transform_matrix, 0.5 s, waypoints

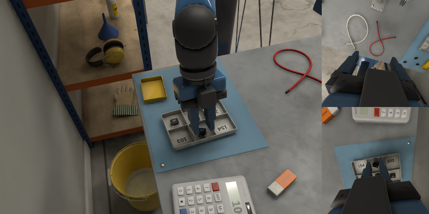R 628 -454 34, 24 -1 -97, -6 -100 0, 25. L 554 -98 197, 0 0 -100, 0 -100 0, 94. Camera 953 -629 528, -63 17 -76, 34 94 -8
right matrix: 0.969 -0.061 0.238 0.628 -0.059 -0.998 -0.015 -0.454 0.239 0.000 -0.971 0.034; gripper: 0.025
left matrix: 1.000 0.000 -0.001 0.554 0.000 -1.000 0.000 -0.098 -0.001 0.000 -1.000 0.197; gripper: 0.094

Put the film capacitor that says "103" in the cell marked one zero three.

right matrix: 0.970 -0.061 0.237 0.583 -0.060 -0.998 -0.014 -0.492 0.238 0.000 -0.971 0.050
left matrix: 1.000 0.000 0.000 0.554 0.000 -1.000 0.000 -0.098 0.000 0.000 -1.000 0.197
